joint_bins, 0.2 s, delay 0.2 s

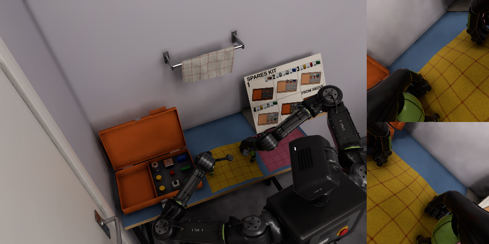R joints 115 22 -111 121 64 -71 103, 434 -17 18, 1 4 -100, 100 5 2, 46, tips 15 17 124, 21 77 126, 4 77 125, -12 78 122, -28 80 109. L joints 71 56 -63 123 62 -76 45, 464 169 17, 1 -4 -100, -94 33 -2, 46, tips 15 -16 125, 21 -78 126, 4 -77 125, -12 -78 122, -28 -80 109. Torso joints 231. Base. Camera -305 486 1152, 69 -21 -69, -42 -89 -15

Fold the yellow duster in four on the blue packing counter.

128 128 128 128 128 128 128 122 128 128 128 128 128 128 128 128 128 128 128 128 128 128 128 128 128 128 128 128 128 128 123 128 128 128 128 128 128 128 128 128 128 128 128 128 128 128 128 128 128 128
